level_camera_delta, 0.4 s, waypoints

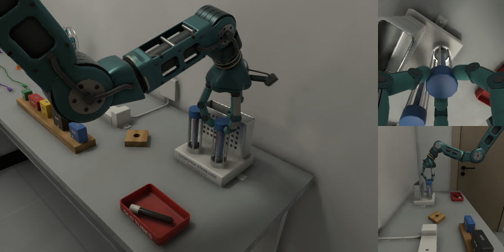R 97 356 622, 0 100 0, -66 0 -75, 33, tips 0 -23 151, 22 12 151, -23 13 152. Base. Camera 1352, 2 51 86, 100 -4 0

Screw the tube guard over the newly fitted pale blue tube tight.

R499497500500502500505t500496500i503502500m498501500 B500500500
